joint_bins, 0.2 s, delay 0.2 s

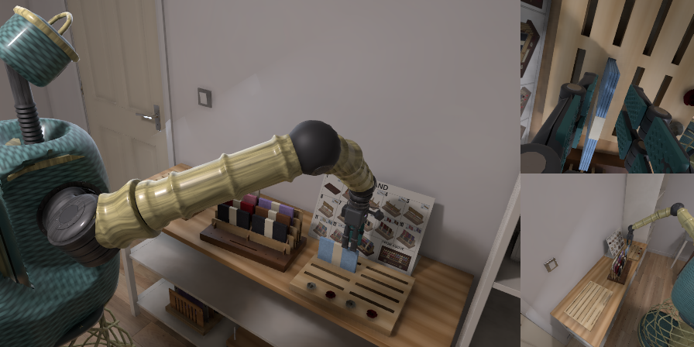R joints 120 35 26 81 -51 -54 -86, 852 -403 928, 0 1 -100, -97 -24 0, 32. Torso joints 684. Base. Camera -136 -992 1744, 61 65 -45, 74 -67 3

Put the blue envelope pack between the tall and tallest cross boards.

126 127 128 128 128 131 128 73 128 128 128 128
